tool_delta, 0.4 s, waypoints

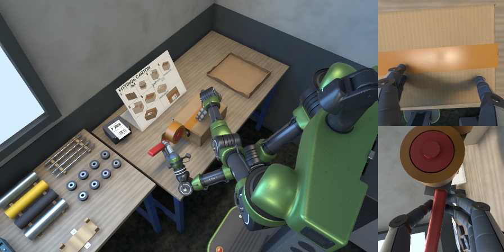R -116 1194 726, -51 10 86, 1 99 -10, 16, tips 0 -20 145, 12 16 145, -12 11 145. L 117 1238 983, -17 97 15, 72 2 70, 126, tips 0 76 145, 12 -74 147, -12 -75 147. Base. Camera 1368, 0 82 58, 100 -1 0

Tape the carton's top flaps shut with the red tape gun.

R504522507496500496485t500526488i500475489m500486495 L497499508500500500492t500498501i500501500m500510503 B500500500
